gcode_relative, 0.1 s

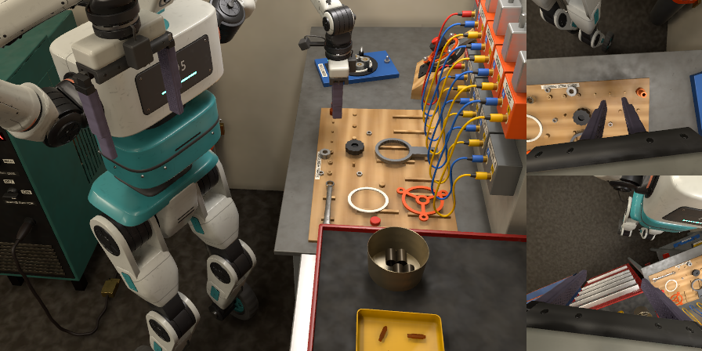R 330 -230 450, 0 0 -100, 0 100 0, 128. L 264 421 79, 0 1 -100, -60 80 1, 35. Base. Camera 944 -629 954, -51 55 -66, 77 63 -7

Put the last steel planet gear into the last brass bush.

T2 G91 G1 X7.5 Y-23.1 Z-1.4 A0.0 B0.2 C-0.6 S35.2
